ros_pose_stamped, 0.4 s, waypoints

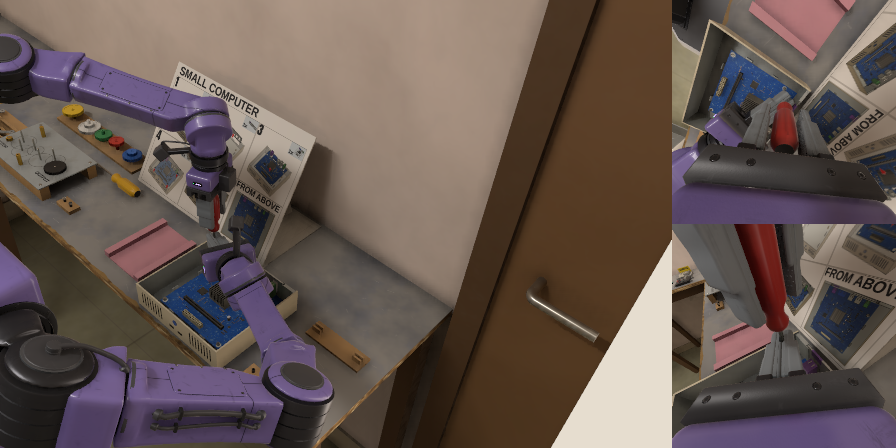R 545 44 88, 39 86 -32, 91 -41 0, 4. L 544 45 158, 0 0 -100, 92 39 0, 38. Base. Camera -56 -701 974, 60 45 -66, 65 -75 8
right_pose: {position: {x: 0.5446, y: 0.0439, z: 0.0883}, orientation: {x: -0.682, y: -0.440, z: -0.492, w: 0.316}}
right_gripper: {position: 0.0044}
left_pose: {position: {x: 0.5439, y: 0.0449, z: 0.1580}, orientation: {x: -0.553, y: -0.833, z: 0.001, w: 0.000}}
left_gripper: {position: 0.0381}
base: {forward: 0.0000, left: 0.0000, turn_left: 0.000}

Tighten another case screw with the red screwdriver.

right_pose: {position: {x: 0.5443, y: 0.0443, z: 0.0886}, orientation: {x: -0.682, y: -0.440, z: -0.492, w: 0.317}}
right_gripper: {position: 0.0065}
left_pose: {position: {x: 0.5443, y: 0.0448, z: 0.1579}, orientation: {x: -0.553, y: -0.833, z: 0.001, w: 0.000}}
left_gripper: {position: 0.0121}
base: {forward: 0.0002, left: 0.0000, turn_left: 0.000}
